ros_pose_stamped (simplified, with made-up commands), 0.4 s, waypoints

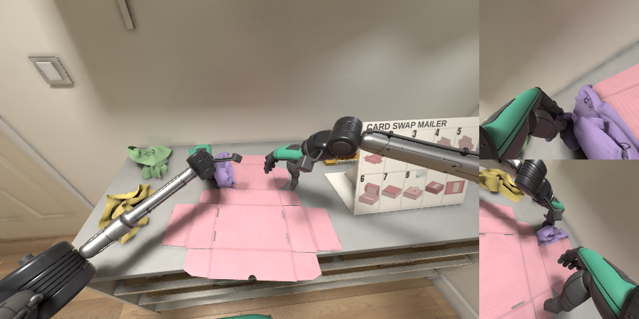R 471 -171 123, 0 -1 -100, 80 59 0, 78, tips 15 0 125, 21 93 126, 4 94 126, -12 94 122, -27 95 107. L 630 64 53, 34 5 -94, -93 -13 -34, 0, tips 16 -38 125, 22 -52 126, 4 -49 125, -12 -47 122, -27 -88 110. Base. Head -6 33. Camera 150 -9 489, 75 -9 -66, -10 -99 1
right_pose: {position: {x: 0.4710, y: -0.1708, z: 0.1234}, orientation: {x: 0.451, y: 0.893, z: -0.002, w: 0.003}}
right_gripper: {position: 0.0779}
right_thumb: {thumb_x: 0.0149, thumb_y: 0.0004, thumb_z: 0.1247}
right_index: {index_x: 0.0210, index_y: 0.0928, index_z: 0.1256}
right_middle: {middle_x: 0.0038, middle_y: 0.0937, middle_z: 0.1259}
right_ring: {ring_x: -0.0124, ring_y: 0.0939, ring_z: 0.1219}
right_little: {little_x: -0.0275, little_y: 0.0949, little_z: 0.1070}
left_pose: {position: {x: 0.6297, y: 0.0643, z: 0.0534}, orientation: {x: -0.745, y: 0.644, z: -0.113, w: 0.134}}
left_gripper: {position: 0.0000}
left_thumb: {thumb_x: 0.0161, thumb_y: -0.0378, thumb_z: 0.1246}
left_index: {index_x: 0.0216, index_y: -0.0523, index_z: 0.1263}
left_middle: {middle_x: 0.0038, middle_y: -0.0491, middle_z: 0.1253}
left_ring: {ring_x: -0.0123, ring_y: -0.0470, ring_z: 0.1218}
left_little: {little_x: -0.0274, little_y: -0.0879, little_z: 0.1096}
base: {forward: 0.0000, left: 0.0000, turn_left: 0.000}
head: {pan: -0.102, tilt: 0.579}

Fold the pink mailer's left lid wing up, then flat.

right_pose: {position: {x: 0.4709, y: -0.1709, z: 0.1234}, orientation: {x: 0.451, y: 0.893, z: -0.002, w: 0.003}}
right_gripper: {position: 0.0777}
right_thumb: {thumb_x: 0.0147, thumb_y: 0.0004, thumb_z: 0.1247}
right_index: {index_x: 0.0212, index_y: 0.0931, index_z: 0.1256}
right_ring: {ring_x: -0.0124, ring_y: 0.0941, ring_z: 0.1219}
right_little: {little_x: -0.0274, little_y: 0.0948, little_z: 0.1070}
left_pose: {position: {x: 0.6550, y: 0.0671, z: 0.0426}, orientation: {x: -0.745, y: 0.644, z: -0.115, w: 0.135}}
left_thumb: {thumb_x: 0.0209, thumb_y: -0.0799, thumb_z: 0.1000}
left_index: {index_x: 0.0180, index_y: -0.0245, index_z: 0.1119}
left_middle: {middle_x: 0.0056, middle_y: -0.0369, middle_z: 0.1179}
left_ring: {ring_x: -0.0124, ring_y: -0.0471, ring_z: 0.1219}
left_little: {little_x: -0.0270, little_y: -0.0880, little_z: 0.1096}
head: {pan: -0.099, tilt: 0.579}
